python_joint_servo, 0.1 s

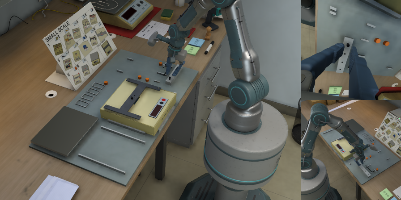R joints 24 21 125 8 26 58, 458 -173 74, 15 0 -99, 99 2 15, 20. Torso joints 69. Base. Camera -149 1273 1259, 33 -67 -66, -89 -45 1
arm.servo_j([0.418, 0.366, 2.182, 0.141, 0.457, 1.006])
arm.gripper.move(0.020)
torso.move(0.069)
base.move(0.000, 0.000, 0.000)

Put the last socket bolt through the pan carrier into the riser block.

arm.servo_j([0.418, 0.375, 2.183, 0.144, 0.448, 1.003])
